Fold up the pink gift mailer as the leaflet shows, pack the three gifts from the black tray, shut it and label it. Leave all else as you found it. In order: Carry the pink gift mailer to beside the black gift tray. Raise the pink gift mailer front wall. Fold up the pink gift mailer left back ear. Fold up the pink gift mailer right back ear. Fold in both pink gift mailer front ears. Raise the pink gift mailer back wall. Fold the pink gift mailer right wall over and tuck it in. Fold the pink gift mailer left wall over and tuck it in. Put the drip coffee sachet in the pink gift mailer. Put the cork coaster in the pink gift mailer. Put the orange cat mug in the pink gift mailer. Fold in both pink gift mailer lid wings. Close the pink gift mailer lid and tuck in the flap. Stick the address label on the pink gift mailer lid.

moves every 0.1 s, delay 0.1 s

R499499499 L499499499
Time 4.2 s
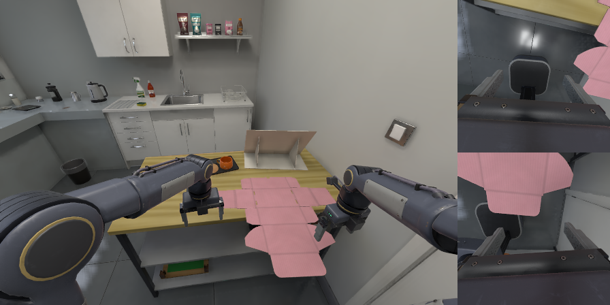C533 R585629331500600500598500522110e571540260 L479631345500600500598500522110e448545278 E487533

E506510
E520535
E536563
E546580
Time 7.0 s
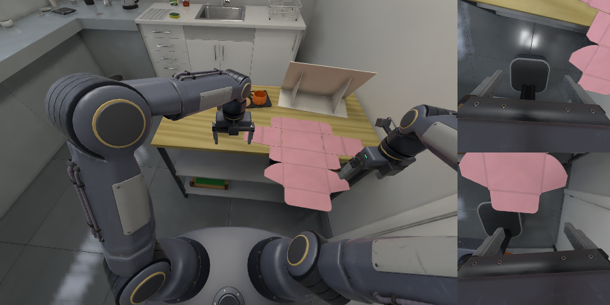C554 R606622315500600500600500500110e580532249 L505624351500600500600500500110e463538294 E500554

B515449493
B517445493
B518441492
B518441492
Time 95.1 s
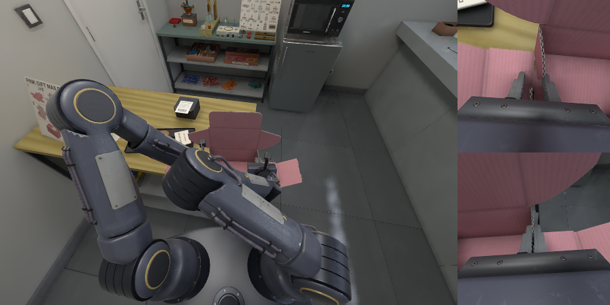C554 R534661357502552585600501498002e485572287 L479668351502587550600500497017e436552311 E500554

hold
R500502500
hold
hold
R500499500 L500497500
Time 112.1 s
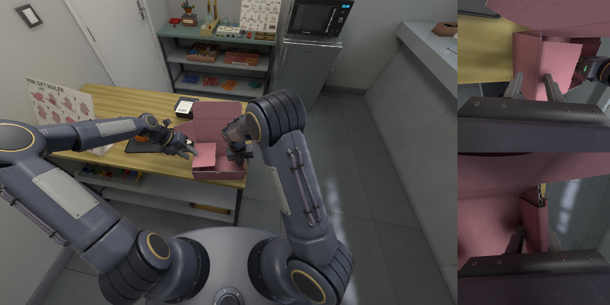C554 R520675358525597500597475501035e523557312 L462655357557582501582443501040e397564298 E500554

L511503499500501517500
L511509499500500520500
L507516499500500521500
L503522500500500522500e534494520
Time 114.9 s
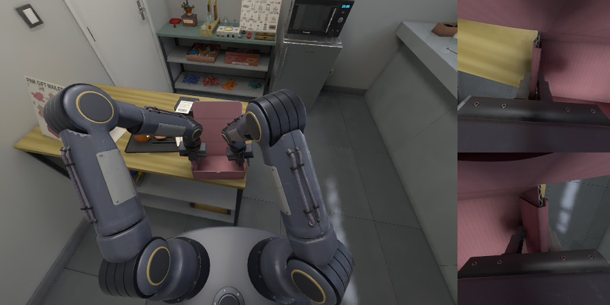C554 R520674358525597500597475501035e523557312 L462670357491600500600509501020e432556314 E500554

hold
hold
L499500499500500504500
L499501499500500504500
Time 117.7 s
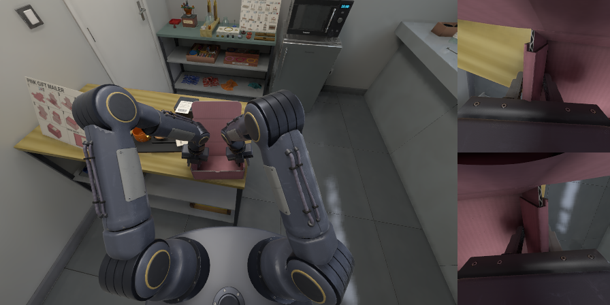C554 R519674358526597500597474501035e522557312 L459674357477597500597523501035e439558319 E500554

hold
hold
hold
R500498499500500505500 L503500500500500497500
R498496498500500509500 L505497500500500494500
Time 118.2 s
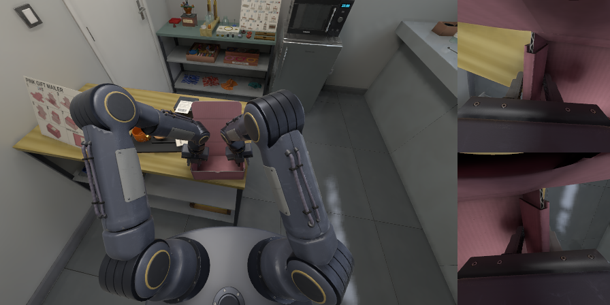C554 R519674358525597500597475501035e524556311 L459674357477597500597523501035e439558318 E500554

R499496498500500508500 L504497500500500495500
hold
L501500500500500499500
hold
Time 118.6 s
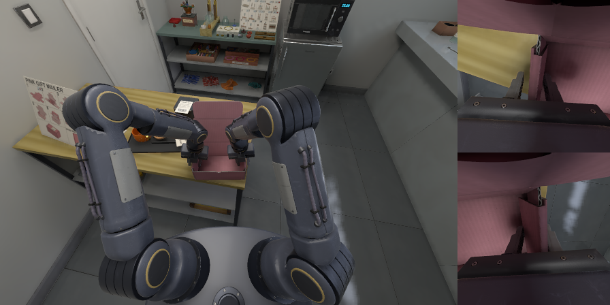C554 R519673357517599500599483501035e528554311 L460673357482598500598518500035e436558317 E500554

L500500499
hold
R501501499
R501502499
hold
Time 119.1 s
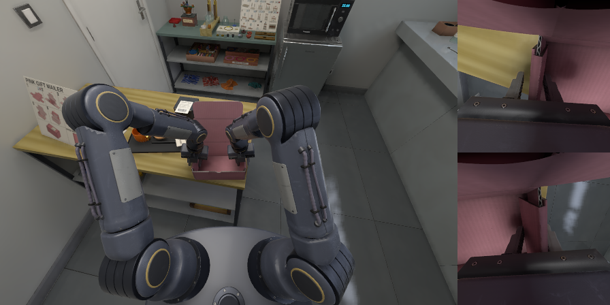C554 R519673357517599500599483501035e528554311 L460674357483598500598517501035e436558317 E500554

hold
hold
R503499499500500498500 L498498499500500502500
R505498499500500496500 L495497499500500504500
R506498499500500495500 L494497499500500505500
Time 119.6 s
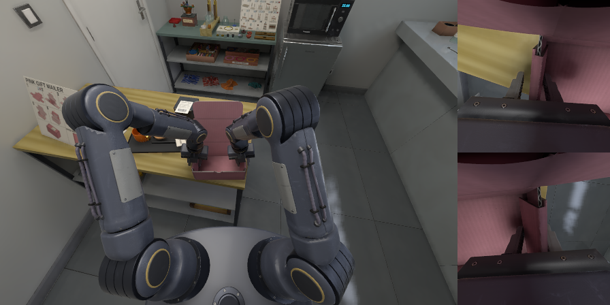C554 R519673357518598500598482501035e527555311 L460673357481598500598519501036e437557317 E500554

R506499499500500495500 L494498499500500505500
hold
hold
R505503499
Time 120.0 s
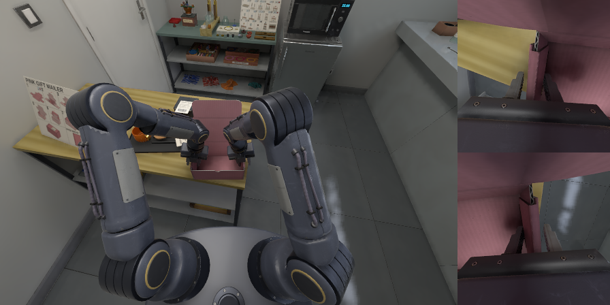C554 R520673357523597500597477501036e525555310 L459673357477597500597523500036e439557317 E500554

R505506499
R505509499500500499500
R506511499
R507513499
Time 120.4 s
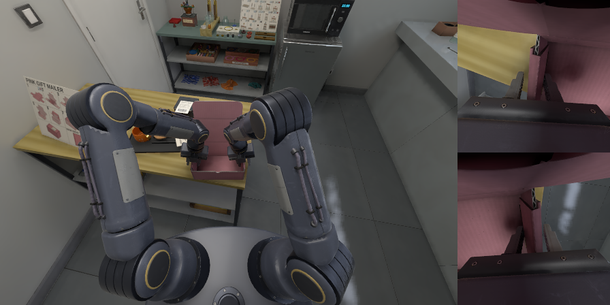C554 R520674358522598500598478501036e525556311 L459673357477597500597523500036e439557317 E500554

R507514499
R507514499
R507515499
hold
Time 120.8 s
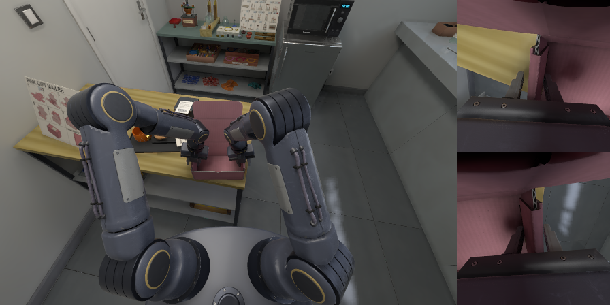C554 R520675358522598500598478501035e525557312 L459673358477597500597523500036e439558318 E500554

hold
hold
L497500499
hold
hold
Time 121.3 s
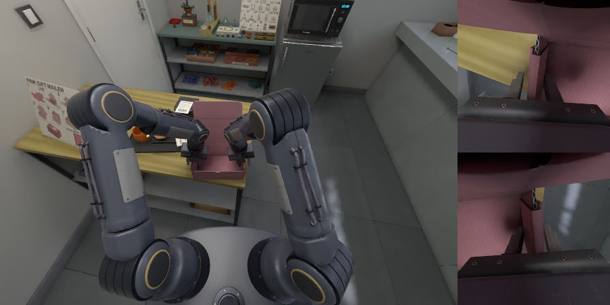C554 R520675358522597501597478501035e525557312 L459673358477597500597523500036e439558318 E500554

R505510499 L499500499
R503506499 L501499499500500501506
R502503499 L503498499500500497500
R501502499 L505493499500500491500
R501502499 L507477498500500485500
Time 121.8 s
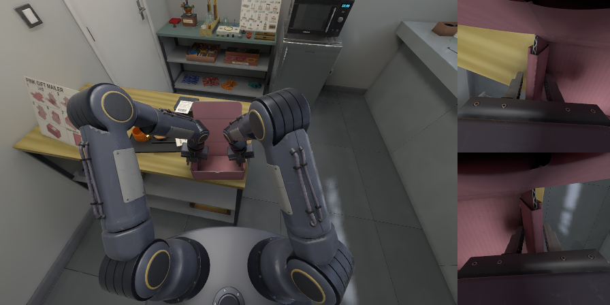C554 R520674358523597500597477501035e525556311 L459672357478598500598522501042e438557317 E500554

L508460497500500482500
L506451497500500488500
L502450497500501496493
L498454498500506499500
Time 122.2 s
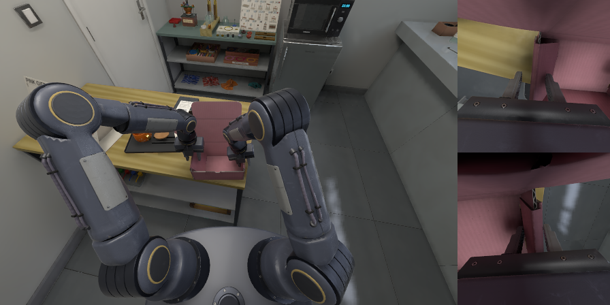C554 R520674358523597500597477501035e525556311 L462655357500600500600500500042e426549303 E500554

L493459499500512500500
L488467501500519500500e488495486
L486473502499525500500
L484474504500528500500
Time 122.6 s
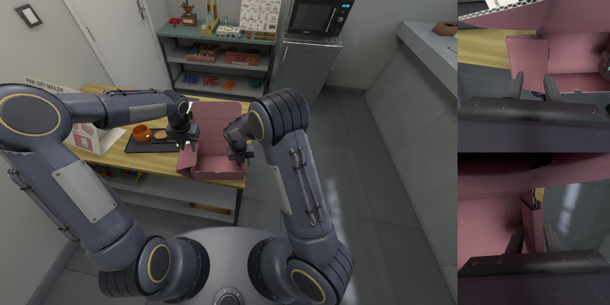C554 R520674358523597500597477501035e524556311 L459641357500600500599500483035e423545297 E500554

L485475504500528500500
L485475504500528501500
L486477505500528501500
L489481509499528500500
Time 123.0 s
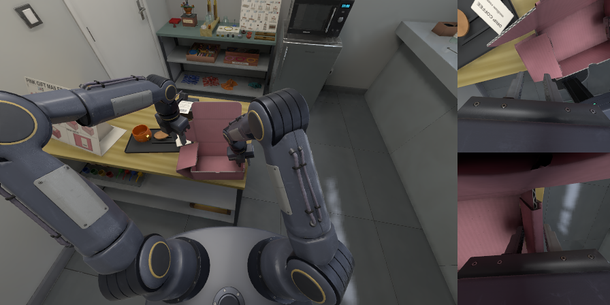C554 R520674358523597500597477501035e524556311 L451628359500600500580500440035e418545292 E500554

L492486513498528500500
L497492519497528500500
L501497523495528501500
L504500525495528501500
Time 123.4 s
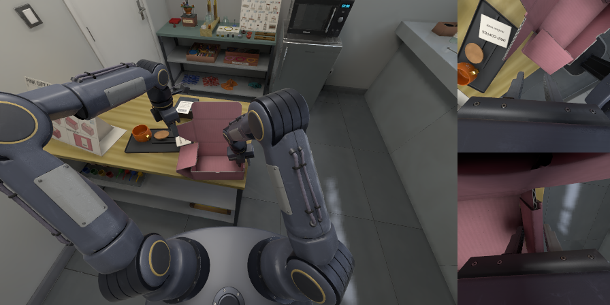C554 R520674358523597500597477501035e524556311 L448623364500600497554498416035e417548296 E500554

L505501527495528501500
L504501527495527501500
L504501525495526501500
L503501514497515500500
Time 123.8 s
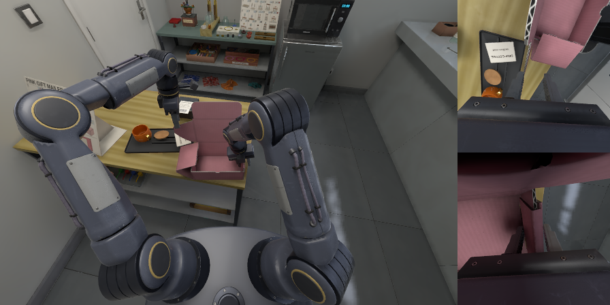C554 R520674357523597500597477501035e524556311 L449624378496599489510489401035e423559313 E500554

L502500504500505500500
L501499500501501500500
L501499499
hold
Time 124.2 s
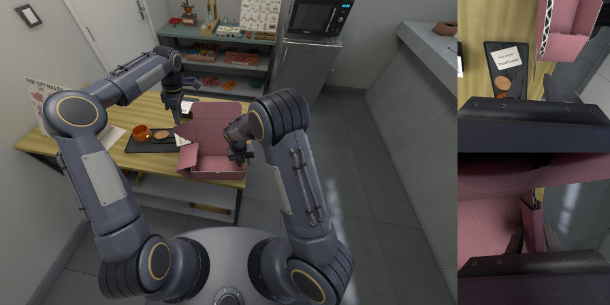C554 R520674357523597500597477501035e524556311 L450624380495599488501488401035e423561315 E500554

hold
hold
L499519495e493507502
L498537492500500500465
L498532494
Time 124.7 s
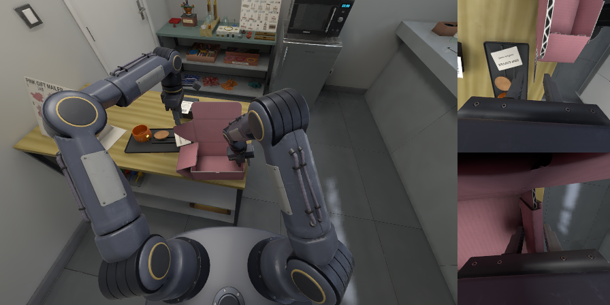C554 R520674358523597500597477501035e524556311 L449627380495599488501488401035e422561315 E500554

L500515497
L500504498
hold
hold
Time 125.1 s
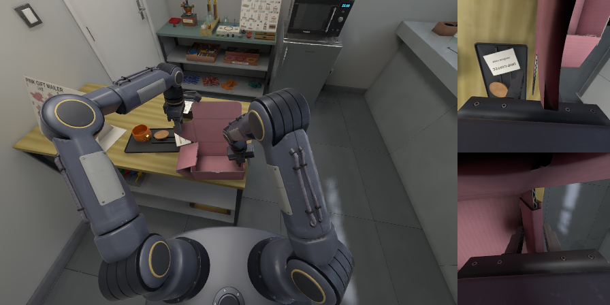C554 R520674357523597500597477501035e524556311 L449636378495599488501488401035e420563315 E500554

hold
hold
hold
L501499496502500501500
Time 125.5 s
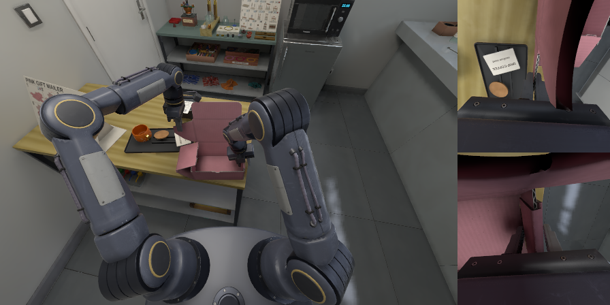C554 R520674357523597500597477501035e524556311 L449636378495599488501488401002e420563315 E500554

L501499493504500501500
L501499490506500500500
L501499487507500500500
L501499488506501501500
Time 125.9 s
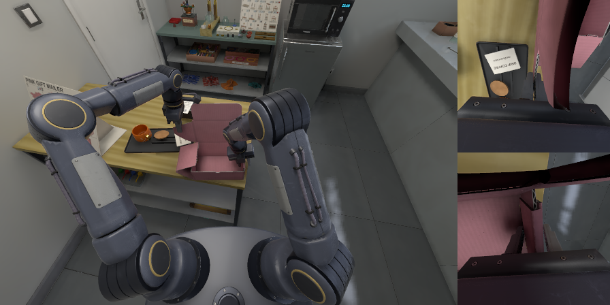C554 R520674357523597500597477501035e525556311 L449636376495600494501494400002e418560311 E500554

L502499490505501501500
L502500493
hold
L502500499500500500500
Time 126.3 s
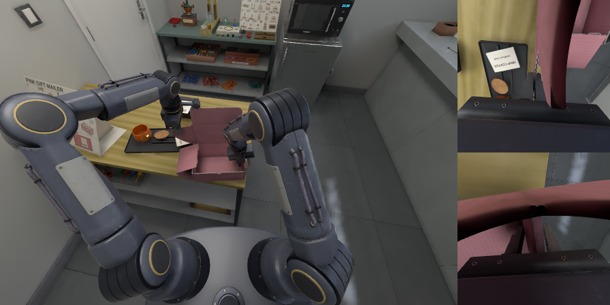C554 R520674358523597501597477501035e524556311 L449636373494600502501502400002e416555305 E500554

L502500499
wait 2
R502505498
R502507498
R502508498 L502500498
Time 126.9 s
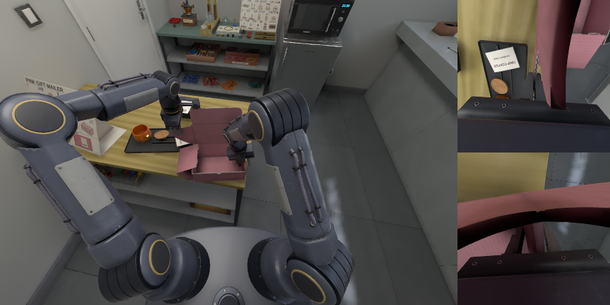C554 R520674358523597501597477501035e524556311 L449636372494600502501502400002e416555305 E500554

L502501496501501500500
L502501495
L502501495
L502502497500500500500
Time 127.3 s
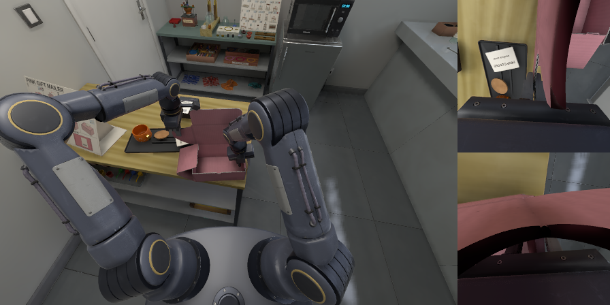C554 R520674358523597501597477501035e524556312 L449636372495600503501503400002e416554304 E500554

hold
hold
hold
hold
